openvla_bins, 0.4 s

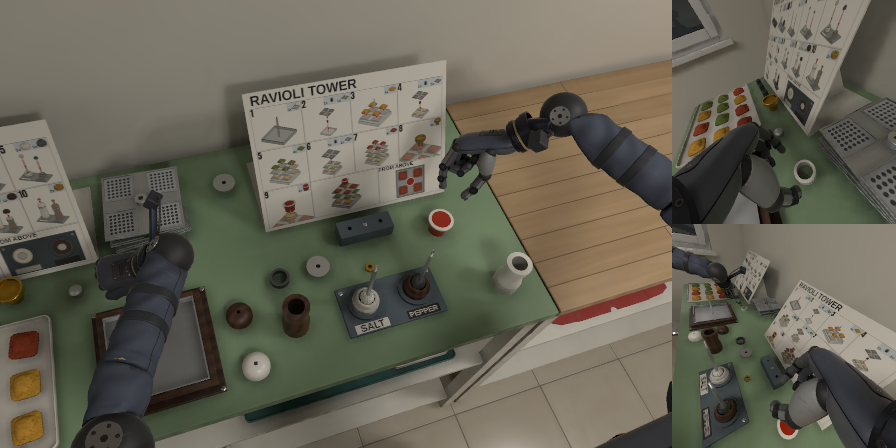R 221 -67 1007, -29 79 54, -87 -45 20, 16, tips 15 25 124, 15 69 126, 6 43 74, -10 40 66, -21 39 59. L -395 90 1031, -15 20 97, 97 -15 18, 34, tips 15 -13 124, 15 -80 125, 6 -44 74, -10 -40 66, -21 -39 59. Base. Camera 1015, 7 -52 -85

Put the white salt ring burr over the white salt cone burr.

128 128 128 128 128 128 40 128 128 128 128 128 128 128 128 128 128 128 128 128 128 128 126 129 132 128 128 127 91 128 128 128 128 128 128 128 128 128 128 128 128 128 128 128 128 128 128
